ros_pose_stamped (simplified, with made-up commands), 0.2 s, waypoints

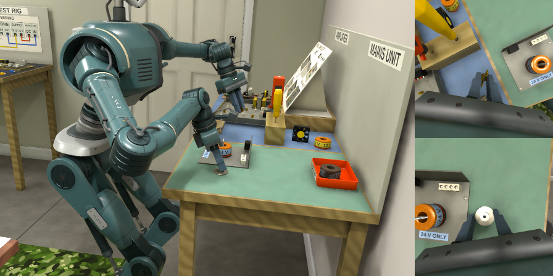R 384 -125 829, 37 12 -92, 30 -95 0, 40. L 406 168 922, 39 -6 -92, -58 -79 -19, 14. Base. Camera 496 -1103 1267, -15 93 -34, 98 17 5
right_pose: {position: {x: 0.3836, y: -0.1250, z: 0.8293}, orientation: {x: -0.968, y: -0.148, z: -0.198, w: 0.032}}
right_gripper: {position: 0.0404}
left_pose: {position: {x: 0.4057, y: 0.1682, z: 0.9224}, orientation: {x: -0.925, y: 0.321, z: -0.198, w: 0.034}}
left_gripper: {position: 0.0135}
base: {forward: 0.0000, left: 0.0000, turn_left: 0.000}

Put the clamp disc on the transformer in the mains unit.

right_pose: {position: {x: 0.3836, y: -0.1250, z: 0.8193}, orientation: {x: -0.969, y: -0.148, z: -0.198, w: 0.032}}
right_gripper: {position: 0.0164}
left_pose: {position: {x: 0.4055, y: 0.1679, z: 0.9226}, orientation: {x: -0.925, y: 0.321, z: -0.198, w: 0.034}}
left_gripper: {position: 0.0088}
base: {forward: -0.0001, left: 0.0000, turn_left: 0.000}
